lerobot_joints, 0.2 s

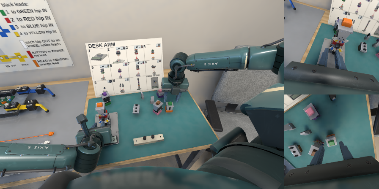R joints 89 72 -109 104 -96 70 -115, 410 -385 87, 1 -1 -100, -53 -85 0, 48. L joints 81 12 -123 111 7 -74 114, 448 -33 80, 78 -26 -56, -32 -95 0, 21. Torso joints 374. Base. Head -30 45. Camera 100 -41 562, 61 -35 -71, -50 -87 0
{"right_j1.pos": 88.6, "right_j2.pos": 72.4, "right_j3.pos": -109.1, "right_j4.pos": 104.1, "right_j5.pos": -96.3, "right_j6.pos": 70.2, "right_j7.pos": -115.1, "right_grip.pos": 44, "left_j1.pos": 80.6, "left_j2.pos": 11.5, "left_j3.pos": -123.4, "left_j4.pos": 111.2, "left_j5.pos": 7.2, "left_j6.pos": -74.4, "left_j7.pos": 113.9, "left_grip.pos": 19, "t1.pos": 374.2, "forward.pos": 0.0, "left.pos": 0.0, "turn_left.pos": 0.0, "pan.pos": -29.9, "tilt.pos": 45.0}

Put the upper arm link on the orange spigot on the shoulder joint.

{"right_j1.pos": 86.7, "right_j2.pos": 71.4, "right_j3.pos": -109.6, "right_j4.pos": 102.7, "right_j5.pos": -97.0, "right_j6.pos": 68.0, "right_j7.pos": -117.5, "right_grip.pos": 44, "left_j1.pos": 81.3, "left_j2.pos": 12.6, "left_j3.pos": -123.1, "left_j4.pos": 113.3, "left_j5.pos": 7.5, "left_j6.pos": -75.2, "left_j7.pos": 113.6, "left_grip.pos": 19, "t1.pos": 374.2, "forward.pos": -0.1, "left.pos": -0.1, "turn_left.pos": 0.0, "pan.pos": -29.8, "tilt.pos": 45.0}
